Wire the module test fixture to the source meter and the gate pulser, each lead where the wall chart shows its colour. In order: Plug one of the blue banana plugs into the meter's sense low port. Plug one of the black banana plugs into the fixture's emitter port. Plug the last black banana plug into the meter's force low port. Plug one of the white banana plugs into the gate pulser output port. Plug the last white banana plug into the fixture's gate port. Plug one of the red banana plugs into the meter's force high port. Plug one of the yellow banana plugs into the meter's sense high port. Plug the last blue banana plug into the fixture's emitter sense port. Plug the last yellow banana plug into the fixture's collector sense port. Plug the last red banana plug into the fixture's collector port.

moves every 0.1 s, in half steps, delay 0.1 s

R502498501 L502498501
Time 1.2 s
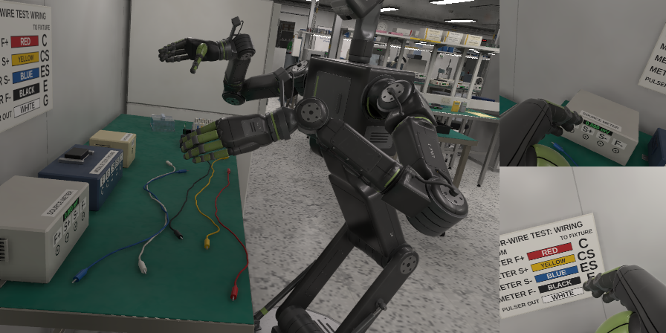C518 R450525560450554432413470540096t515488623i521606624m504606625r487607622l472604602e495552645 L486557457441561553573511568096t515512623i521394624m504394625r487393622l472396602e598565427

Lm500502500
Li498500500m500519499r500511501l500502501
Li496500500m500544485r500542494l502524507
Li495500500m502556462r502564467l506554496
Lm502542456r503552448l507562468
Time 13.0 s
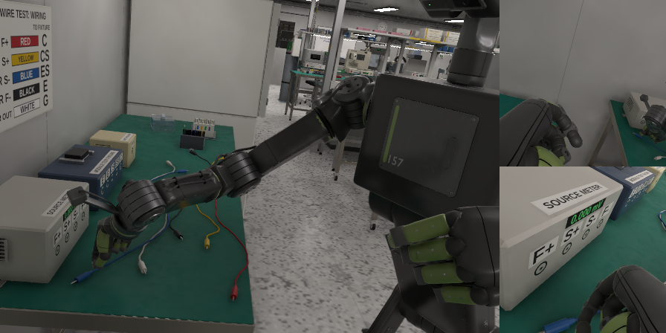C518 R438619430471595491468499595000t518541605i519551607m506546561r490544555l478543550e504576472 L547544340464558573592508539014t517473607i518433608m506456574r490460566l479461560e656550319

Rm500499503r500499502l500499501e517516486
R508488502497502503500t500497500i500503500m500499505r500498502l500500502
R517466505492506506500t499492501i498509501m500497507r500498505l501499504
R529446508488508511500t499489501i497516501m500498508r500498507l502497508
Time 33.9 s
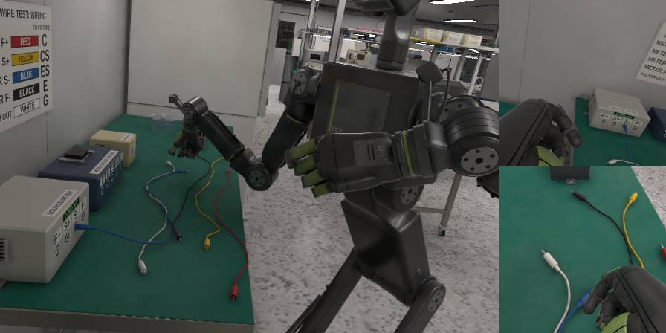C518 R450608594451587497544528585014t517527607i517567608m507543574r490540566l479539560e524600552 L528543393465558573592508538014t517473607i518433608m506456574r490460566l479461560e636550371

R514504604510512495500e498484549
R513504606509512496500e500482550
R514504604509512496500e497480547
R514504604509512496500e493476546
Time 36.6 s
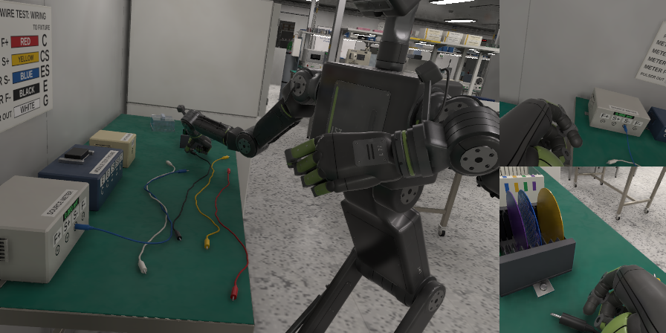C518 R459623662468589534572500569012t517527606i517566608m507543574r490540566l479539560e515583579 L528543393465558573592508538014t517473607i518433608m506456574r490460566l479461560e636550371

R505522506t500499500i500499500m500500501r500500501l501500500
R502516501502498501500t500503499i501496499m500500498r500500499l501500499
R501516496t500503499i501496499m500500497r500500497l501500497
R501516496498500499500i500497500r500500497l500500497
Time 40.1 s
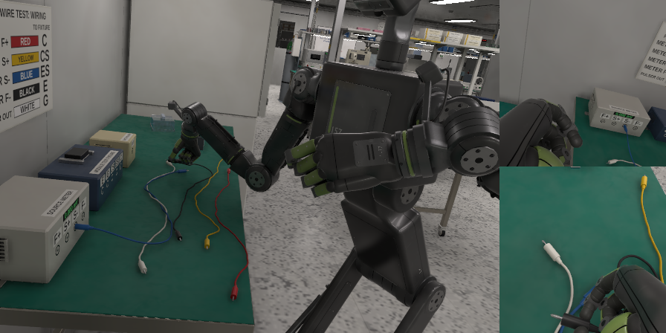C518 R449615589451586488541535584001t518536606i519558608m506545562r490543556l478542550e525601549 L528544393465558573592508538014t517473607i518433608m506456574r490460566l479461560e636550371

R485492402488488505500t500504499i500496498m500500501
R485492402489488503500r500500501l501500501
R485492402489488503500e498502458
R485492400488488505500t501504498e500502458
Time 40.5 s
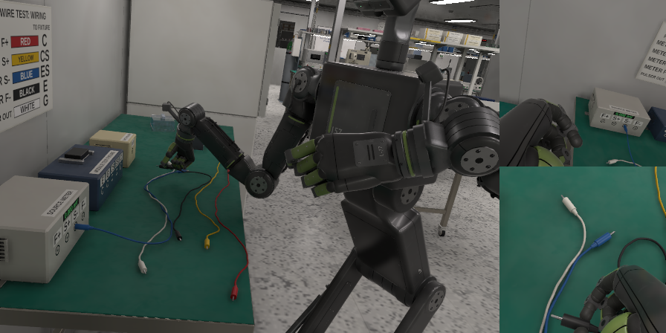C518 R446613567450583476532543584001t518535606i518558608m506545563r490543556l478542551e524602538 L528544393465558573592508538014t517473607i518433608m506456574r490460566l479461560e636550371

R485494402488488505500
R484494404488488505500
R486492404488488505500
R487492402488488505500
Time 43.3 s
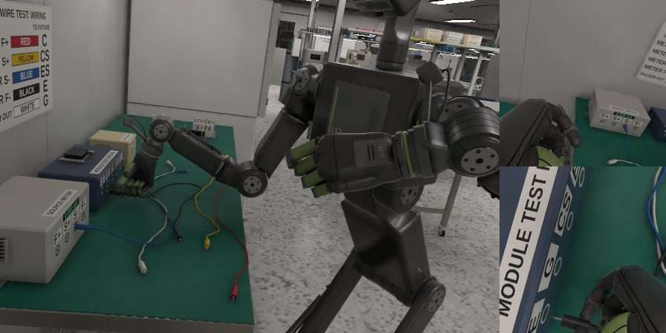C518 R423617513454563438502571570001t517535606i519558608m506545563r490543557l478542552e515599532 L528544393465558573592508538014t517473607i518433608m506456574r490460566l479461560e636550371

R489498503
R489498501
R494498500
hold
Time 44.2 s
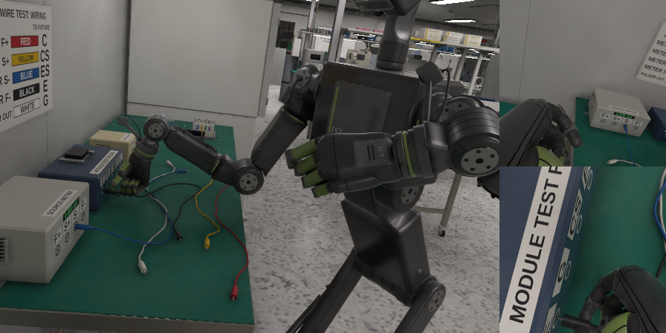C518 R420617513454563438503571570001t517535606i519558608m506545563r490543557l478542552e512597532 L528544393465558573592508538014t517473607i518433608m506456574r490460566l479461560e637550371

R489496501t502513493i502488493
R487496500t503515492i503486492
R484494499t503516491i503484490m500500499l500500499
R484494499t503518490i504483489
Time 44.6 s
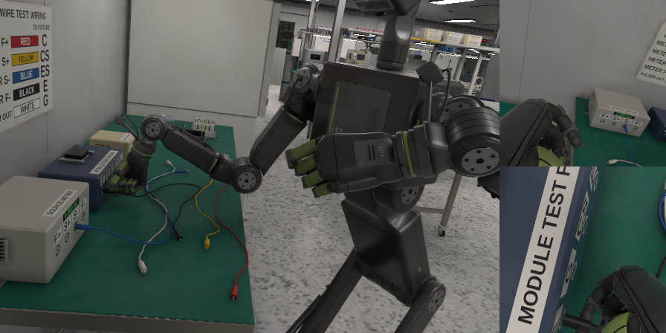C518 R418616512454564438503571570000t517536606i518558608m506545563r490543556l478542551e511597532 L528544393465558573592508538014t517473607i518433608m506456574r490460566l479461560e636550371

R487494500
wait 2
R485494500
hold
R492494500
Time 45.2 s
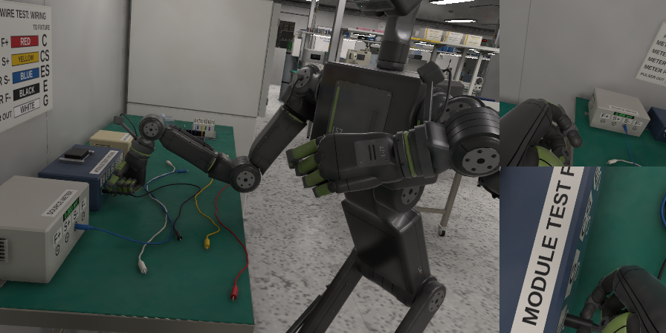C518 R418616512454564438504571571000t515537605i518558608m506545562r490543556l478542551e509596531 L528543393465558573592508538014t517473607i518433608m506456574r490460566l479461560e636550371

R498498501
R501500502
R505500504
hold
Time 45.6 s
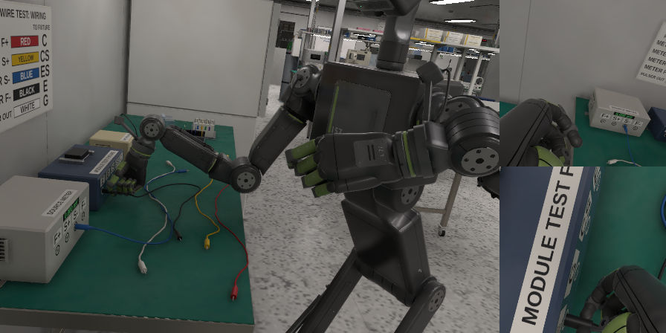C518 R418616512453563438503571570000t516537606i518558608m506545562r490543556l478542551e510596531 L528544393465558573592508538014t517473607i518433608m506456574r490460566l479461560e636550371

Rt503516490i503483489
Rt503512494i503487493r500501499
Rt502508496i502491495
R499500502t501509495i501490494
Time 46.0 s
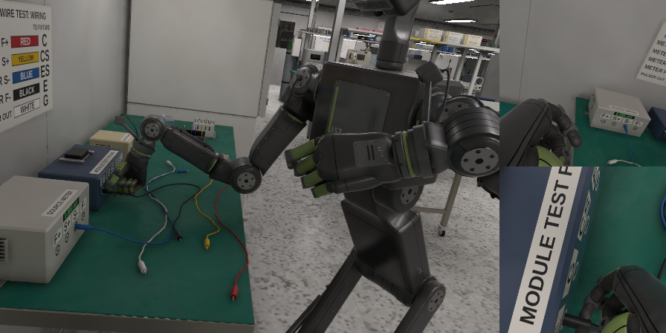C518 R418616512454563438503571570000t517537606i520558608m506545562r490543556l478542551e511597532 L528544393465558573592508538014t517473607i518433608m506456574r490460566l479461560e637550371

R498500501t501505497i500494496m500499502r500499502l500499501
Rt501498499i499502498m500499506r500498504l501498505
R499498502t501493501i499507500m500498509r500497509l501498508
R501496504t500492501i498508500m500499508r500498505l501499505
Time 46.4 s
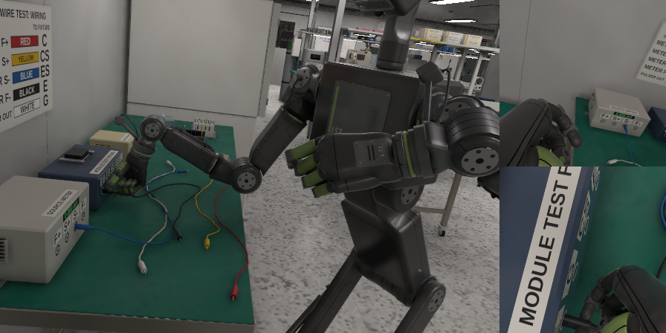C518 R418617513453563438503571570001t517535606i519559607m506544566r490542558l478540553e510597531 L528544393465558573592508538014t517473607i518433608m506456574r490460566l479461560e637550371

R506492508t500493501i499507501m500500506
R511490512t499497500i499502500r500500502l500500502
R511488512
R509490511t500501500
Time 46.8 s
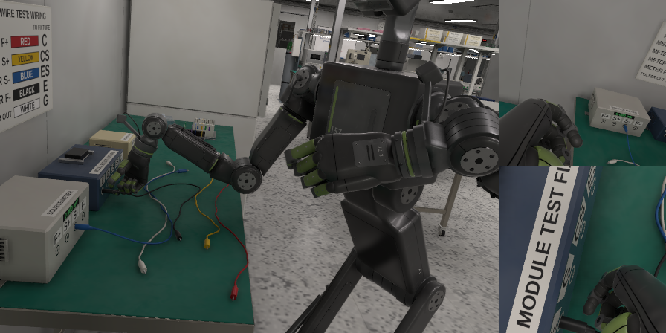C518 R419615514453563438503571570012t517528607i517566608m506543574r490540563l479539558e511597532 L528544393465558573592508538014t517473607i518433608m506456574r490460566l479461560e637550371

R506492508r500500502
hold
hold
R514480508502500501500t500498500i500502500
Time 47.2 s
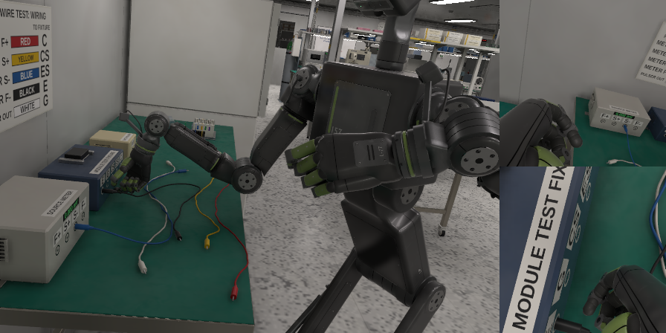C518 R420614515454563438503571570011t517528607i517566608m506543574r490540566l478539559e511597533 L528544393465558573592508538014t517473607i518433608m506456574r490460566l479461560e637550371

R531460515505500504500
R549450510512496508500
R558454500518490511500
R551468490517480513500e530514527
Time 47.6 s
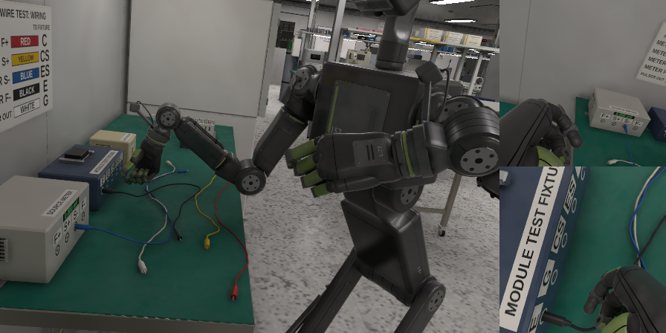C518 R428606517452565441499566575014t517527607i517568608m506543574r490540566l478539559e514599534 L528543393465558573592508538014t517473607i518433608m506456574r490460566l479461560e637550371

R541484487515472513500
R533496487513468512500
R529498486509468513500
R527500485509468513500
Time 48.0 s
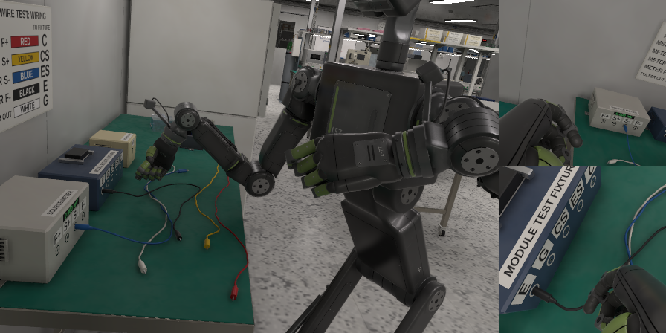C518 R437603514458568439476556579014t517526607i517568608m506543574r490540566l478539559e521601541 L528544393465558574592508538014t517473607i518433608m506456574r490460566l479461560e636550371

R525502484509466513500
R525502484509466511500
R525502486507466510500
R523504486507468512500e524498538
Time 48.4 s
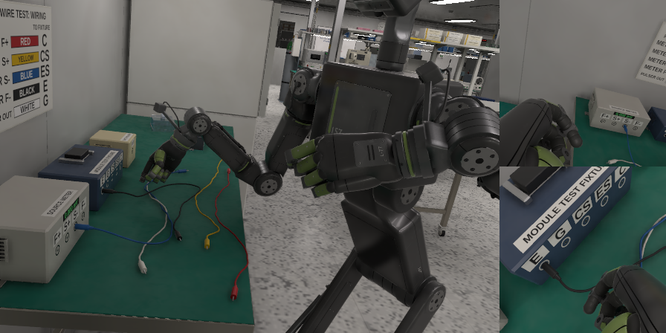C518 R443604510468569435452548574014t517526607i517568608m506543574r490540566l478539559e527603547 L528544393465558573592508538014t517473607i518433608m506456574r490460566l479461560e636550371

R521506483507468512500
R523506484507466510500
R523504484507466510500
R521504483509468513500
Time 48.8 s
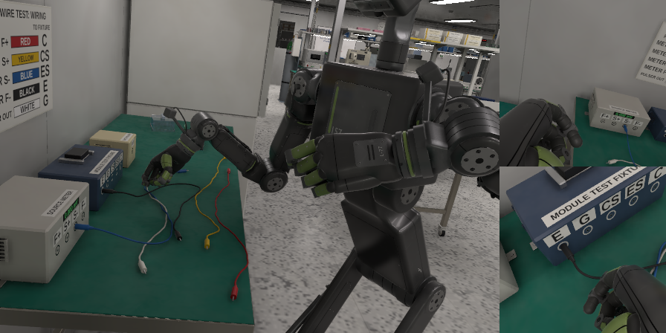C518 R448605505480571432431539561014t517526607i517568608m506543574r490540566l478539559e532602555 L528544393465558573592508538014t517473607i518433608m506456574r490460566l479461560e636550371

R521504483509468513500
R521504483507466510500
R521504485507466510500
R521504483507468512500
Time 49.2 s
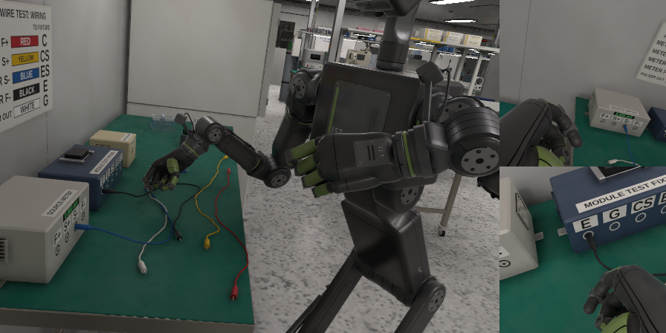C518 R453607501491574433415529544014t517526607i517568608m506543574r490540566l478539559e535600561 L528544393465558573592508538014t517473607i518433608m506456574r490460566l479461560e636550371

R523504484507468512500
R523506484507468510500e498484535
R522506481507466510500e494482534
R522506481507466510500e494482527
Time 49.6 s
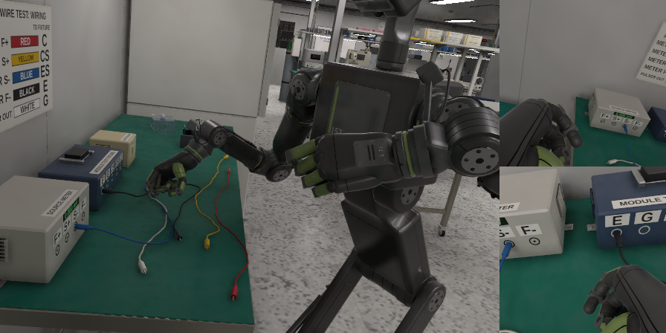C518 R458608498499577436405520525014t517526607i517568608m506543574r490540566l478539559e536598568 L528544393465558573592508538014t517473607i518433608m506456574r490460566l479461560e636550371

R521506483507468510500
R521508483509468513500
R522510481509466513500
R523512479507466510500
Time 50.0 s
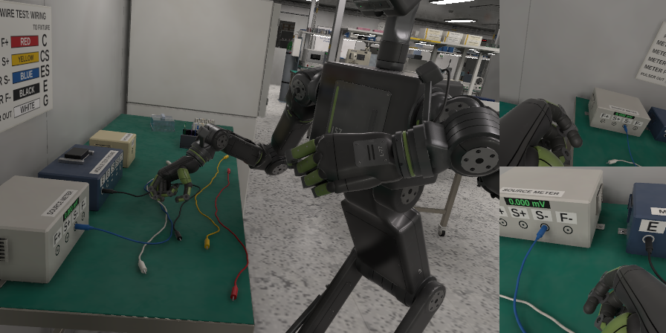C518 R464611493509582443400510498014t517526607i517568608m506543574r490540566l478539559e534594574 L528544393465558573592508538014t517473607i518433608m506456574r490460566l479461560e636550371

R522514481507468510500
R522520481507468510500
R522524481507470510500
R519524485505472510500
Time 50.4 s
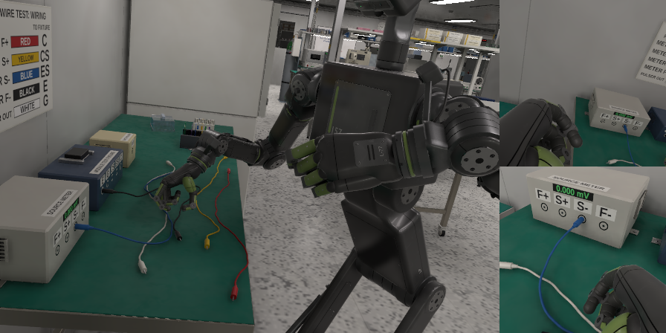C518 R469615489516586452404503474014t517526607i517568608m506543574r490540566l478539559e532591578 L528544393465558573592508538014t517473607i518433608m506456574r490460566l479461560e636550371

R516520488504478507500
R510512495503488505500
hold
hold
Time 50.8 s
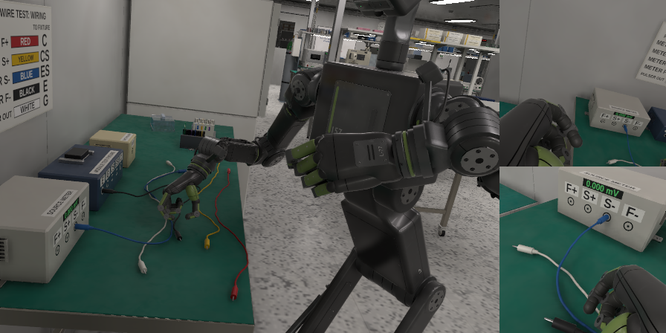C518 R472619487518588457408500461014t517526607i517568608m506543574r490540566l478539559e530589579 L528544393465558573592508538014t517473607i518433608m506456574r490460566l479461560e636550371

R500498500
R501500498t500504500i500496500
R498512491t500504499i500496499
R499526483t500503500i500497500
R499530483t501503498i501497498r500500499
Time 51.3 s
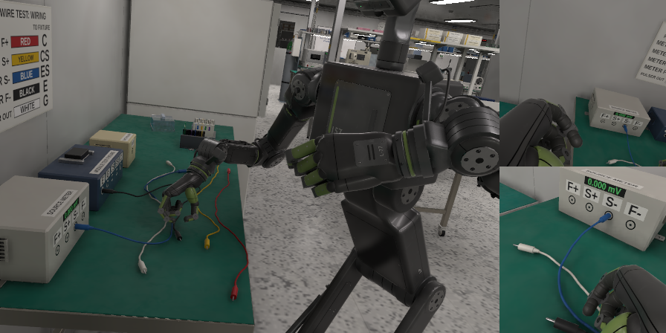C518 R472621486518588456408500461009t517530606i518565607m506543574r490540566l478539559e530590578 L528543393465558573592508538014t517473607i518433608m506456574r490460566l479461560e636550371

R500528487t500501500i500499500r499500500
R499524496t500501499i500496499m500500499r500500499
R500518500t500498501i500501501m500500501r500500501
R501510502t500499501i500501501m500500501
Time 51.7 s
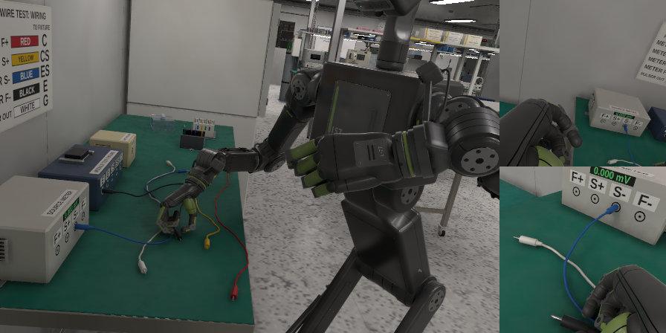C518 R472627484518588457408500461006t517531606i518562607m506543573r490540565l478539559e531592575 L528544393465558573592508538014t517473607i518433608m506456574r490460566l479461560e636550371

hold
R500500500
R500500500501500498500
Ri499502501
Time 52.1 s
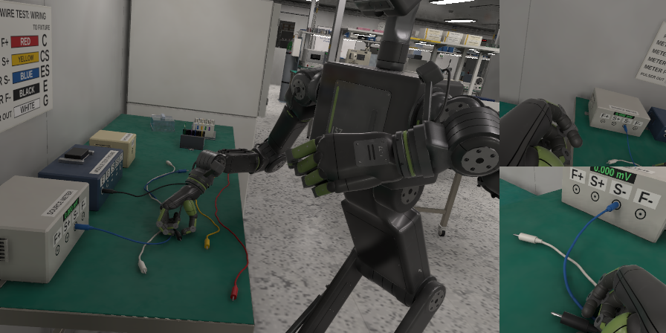C518 R472628484518588456408500461007t517530607i518562607m506543574r490540566l478539559e531593575 L528543393465558573592508538014t517473607i518433608m506456574r490460566l479461560e636550371

hold
Rt500505499i500497501
R500502500t500505500i500496501
R500504500
Rt500502500i501495500
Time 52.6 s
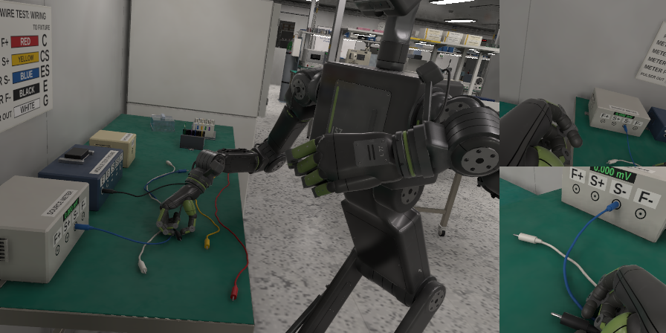C518 R471628484518588456408500461004t517534606i518561608m506543574r490540566l478539559e531593575 L528543393465558573592508538014t517473607i518433608m506456574r490460566l479461560e636550371

Rt500497500i500499500
Rt500500499i500497499m500500499r500500499
Rt500504497i501494497m500500497r500500497l500500498
Rt501509495i502490495l501500497
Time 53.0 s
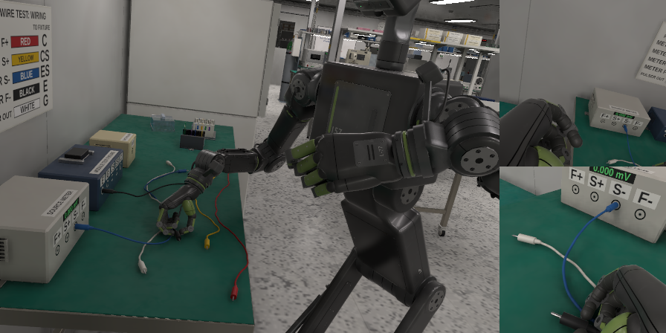C518 R471628483518588456408500461003t518533606i518560608m506543574r490540566l478539559e531593575 L528544393465558573592508538014t517473607i518433608m506456574r490460566l479461560e636550371

Rm500500497r500500497
Rt501507497m500500497r500500497l501501498
Rm500500497r500500497l501501498
R502498501500500500500m500500497r500500497l500500498
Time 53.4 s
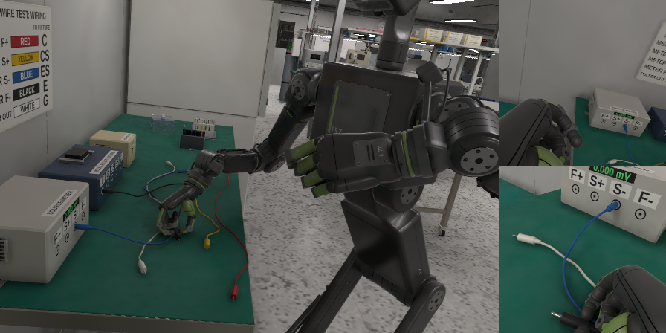C518 R471628483518588456408500461000t518536605i519559607m507543570r490540562l479540556e531593575 L528544393465558573592508538014t517473607i518433608m506456574r490460566l479461560e636550371

Rm500500497r500500497l500500498
Rm500500497l500500498
Rt501508496i502491496m500500497r500501497l500501498
Rm500500497r500500498
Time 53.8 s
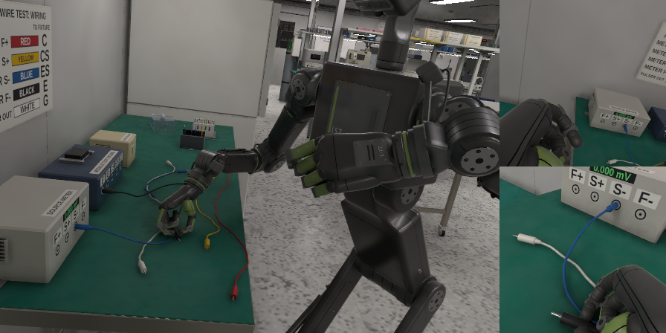C518 R471628483518588457408500461000t518536606i519559607m507544567r490540559l479540553e531593575 L528544393465558573592508538014t517473607i518433608m506456574r490460566l479461560e636550371

Rt501505497i501493497m499500500r499500500
Rt500499500i499499499m500500505r500500504l501498503
Rt499495501i498504500m500499508r499502506l501498506
Rt500495501i499506500m500499507r500500507l500499504
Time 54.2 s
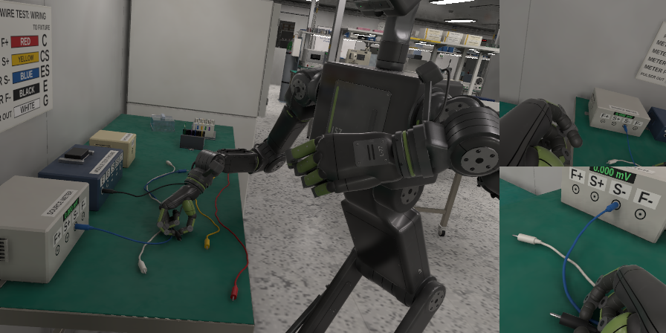C518 R471628483518588456408500461000t518535606i519558608m506543566r490540559l479540553e531593575 L528543393465558573592508538014t517473607i518433608m506456574r490460566l479461560e636550371

Rt500495501m500501505l500500502
Rt500498500i499505501m500500502r500499503l500500502
Ri499504501m500501502
hold
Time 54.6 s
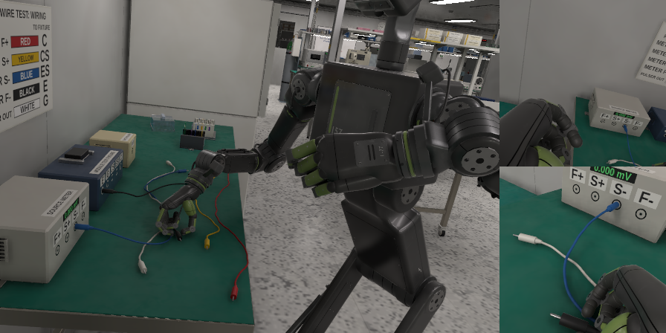C518 R471628483518588457408500461008t518530607i518563607m506543574r490540565l479539557e531593575 L528543393465558573592508538014t517473607i518433608m506456574r490460566l479461560e636550371

Ri499503501l500500501
hold
hold
hold
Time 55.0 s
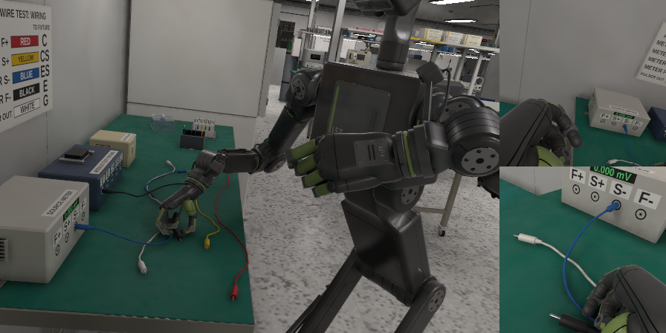C518 R471628483518588457408500461009t518530606i518564607m506544575r490540566l478539559e531593575 L528543393465558573592508538014t517473607i518433608m506456574r490460566l479461560e636550371

R499508502
R501516504i499501501
R501516504i499502502
R501514504503500497500i499502503
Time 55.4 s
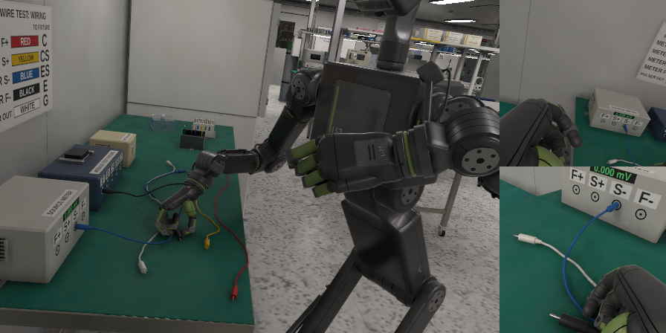C518 R471628483517588456408499461008t518530606i518564606m506544575r490540566l478539559e531593575 L528543393465558573592508538014t517473607i518433608m506456574r490460566l479461560e636550371

hold
hold
Ri499502504
R503514505t500505500i500498503
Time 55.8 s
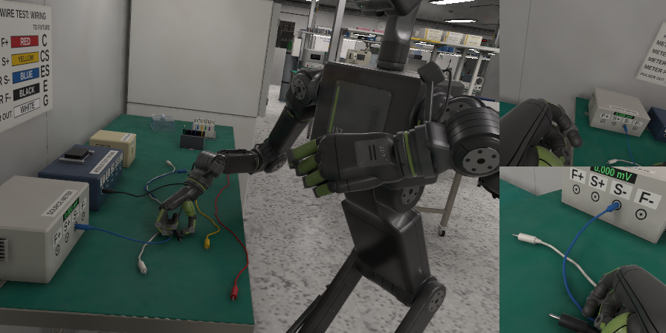C518 R471628483517588456408499461008t518530606i518563606m506544575r490540566l478539559e531593575 L528543393465558573592508538014t517473607i518433608m506456574r490460566l479461560e636550371

R503516505i500497502
Ri500501501
Rt500499500i500500501
Rt500501499i500497500m500500498r500500499l501500499
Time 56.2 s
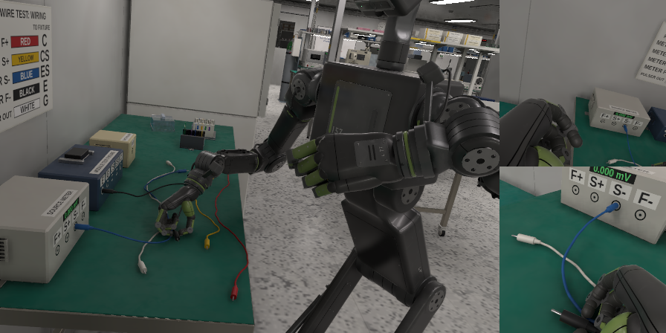C518 R471628483517588456408499461004t518534606i519562607m506544575r490540566l478539559e531593574 L528544393465558573592508538014t517473607i518433608m506456574r490460566l479461560e636550371

Rt500504497i500494498m500500497r500500497l501500497
Rt500507496i501492497m500500497
Ri501492498m500500497r500500497l501500497
Rm500500497r500500497l501501497
